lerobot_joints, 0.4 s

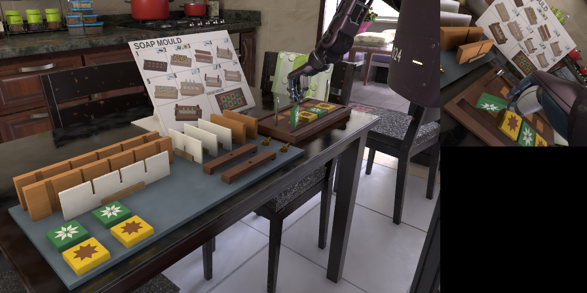R joints 31 120 -103 120 -28 -26 144, 167 -526 865, -1 -4 -100, 79 -61 1, 7, tips 12 29 105, 19 50 108, 3 48 107, -11 48 103, -25 51 93. Torso joints 671. Base. Camera 349 471 1166, 4 -91 -42, -100 -4 -1
{"j1.pos": 31.4, "j2.pos": 119.8, "j3.pos": -102.7, "j4.pos": 120.1, "j5.pos": -27.7, "j6.pos": -26.2, "j7.pos": 143.8, "grip.pos": 9, "thumb_x.pos": 11.8, "thumb_y.pos": 29.1, "thumb_z.pos": 104.7, "index_x.pos": 19.1, "index_y.pos": 50.2, "index_z.pos": 107.6, "middle_x.pos": 2.6, "middle_y.pos": 47.7, "middle_z.pos": 106.6, "ring_x.pos": -10.7, "ring_y.pos": 47.8, "ring_z.pos": 103.4, "little_x.pos": -25.0, "little_y.pos": 50.8, "little_z.pos": 93.5, "t1.pos": 671.2, "forward.pos": 0.0, "left.pos": 0.0, "turn_left.pos": 0.0}

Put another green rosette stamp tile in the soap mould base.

{"j1.pos": 27.7, "j2.pos": 122.2, "j3.pos": -101.1, "j4.pos": 124.5, "j5.pos": -32.2, "j6.pos": -29.3, "j7.pos": 134.9, "grip.pos": 84, "thumb_x.pos": 11.7, "thumb_y.pos": -1.0, "thumb_z.pos": 104.0, "index_x.pos": 18.7, "index_y.pos": 79.3, "index_z.pos": 106.0, "middle_x.pos": 3.2, "middle_y.pos": 79.3, "middle_z.pos": 105.5, "ring_x.pos": -10.1, "ring_y.pos": 78.4, "ring_z.pos": 102.2, "little_x.pos": -23.9, "little_y.pos": 79.6, "little_z.pos": 90.0, "t1.pos": 671.2, "forward.pos": 0.0, "left.pos": 0.1, "turn_left.pos": 0.0}
